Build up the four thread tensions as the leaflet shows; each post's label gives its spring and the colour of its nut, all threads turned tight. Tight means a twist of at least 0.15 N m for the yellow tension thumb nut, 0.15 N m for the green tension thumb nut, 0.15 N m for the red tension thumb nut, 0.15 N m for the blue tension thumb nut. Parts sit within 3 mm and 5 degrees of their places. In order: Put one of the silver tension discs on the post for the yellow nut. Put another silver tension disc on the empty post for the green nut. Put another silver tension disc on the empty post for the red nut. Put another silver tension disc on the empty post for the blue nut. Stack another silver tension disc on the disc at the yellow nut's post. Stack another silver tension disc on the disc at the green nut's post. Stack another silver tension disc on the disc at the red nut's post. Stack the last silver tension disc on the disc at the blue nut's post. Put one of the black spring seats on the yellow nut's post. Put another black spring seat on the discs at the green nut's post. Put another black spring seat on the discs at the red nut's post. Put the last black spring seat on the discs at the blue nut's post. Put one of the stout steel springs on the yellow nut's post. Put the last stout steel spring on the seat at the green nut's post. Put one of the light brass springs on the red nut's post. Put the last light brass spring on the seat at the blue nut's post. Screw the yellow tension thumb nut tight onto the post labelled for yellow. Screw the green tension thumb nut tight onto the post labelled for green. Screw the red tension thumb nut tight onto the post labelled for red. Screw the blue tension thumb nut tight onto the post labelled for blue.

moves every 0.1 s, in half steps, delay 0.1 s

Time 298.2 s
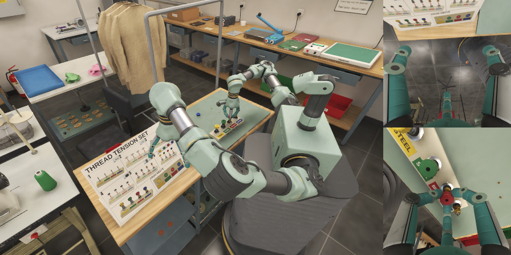C542 R555694495500600500541500591022t500481645i517508646m484509646e610637538 L478635371500600500533500594142t500582647i571459647m429459647e518598316

R501496498500648500500e496504501
R501496496500648500500
R501496496500648500500
R501496498500646500500
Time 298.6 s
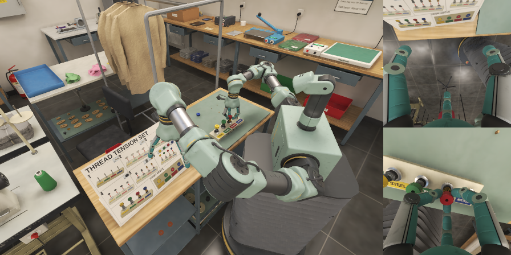C542 R555694495500600500595500532022t500481645i517508646m484509646e610638538 L478635371500600500533500594142t500582647i571459647m429459647e518597316

R501496498500646500500
R501496498500648500500e496504501
R501496498500648500500
R501494498500648500500
